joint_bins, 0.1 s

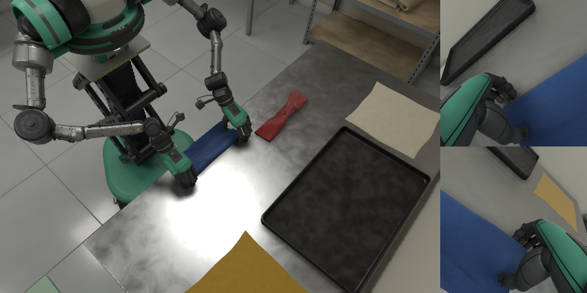R joints 56 43 -77 101 26 -63 67, 524 -129 15, 0 0 -100, 100 1 0, 62, tips 15 10 124, 21 86 125, 4 87 126, -13 84 122, -27 85 109. L joints 39 34 -53 98 19 -68 52, 536 116 17, 1 -2 -100, -100 0 -1, 63, tips 15 -8 125, 21 -85 125, 4 -87 125, -12 -85 121, -27 -86 109. Torso joints 291. Base. Camera 1022 -481 1042, -39 42 -82, 73 68 0

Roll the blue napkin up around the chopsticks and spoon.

128 128 128 128 128 128 128 150 128 133 128 128 126 128 128 127 128 128 126 128 128 126 128 128 128 128 128 128 128 128 159 128 133 127 127 125 128 128 128 128 128 123 128 128 125 128 128 128 128 128
